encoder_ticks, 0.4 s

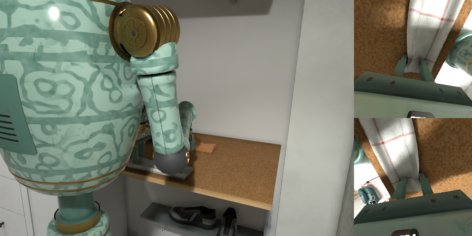R joints 10 4 -22 100 136 137 57, 360 -144 14, -5 0 -100, 100 9 -4, 33. L joints 45 19 -80 95 81 -105 21, 338 43 14, -5 -1 -100, -100 -8 5, 33. Torso joints 459. Base. Camera -430 -580 440, 84 48 -25, 50 -86 1
2165,2097,1799,3183,3599,3610,2692,33,2559,2260,1141,3127,2970,848,2288,33,459,0,0,2048

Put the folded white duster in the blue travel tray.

2158,2098,1799,3189,3599,3609,2692,29,2557,2259,1137,3130,2969,844,2296,29,458,0,0,2048
